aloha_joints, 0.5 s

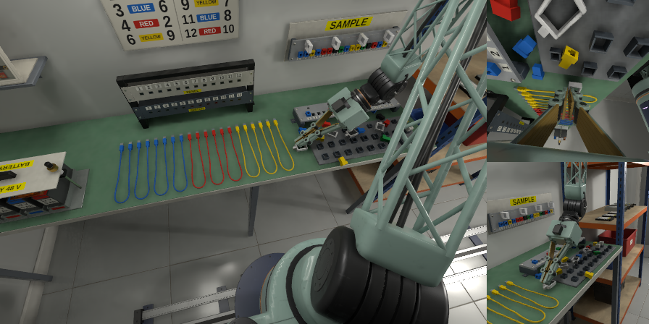R joints 38 49 121 46 51 10, 537 -154 887, 0 71 -71, -100 0 0, 2. Torso joints 163. Base. Camera 48 195 1579, 53 -12 -84, -22 -98 0
[0.659, 0.857, 2.120, 0.798, 0.894, 0.168, 0.01, 0.163, 0.000, 0.000, 0.000]

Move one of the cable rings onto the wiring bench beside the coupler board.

[0.657, 0.866, 2.120, 0.805, 0.881, 0.162, 0.00, 0.163, 0.000, 0.000, 0.000]
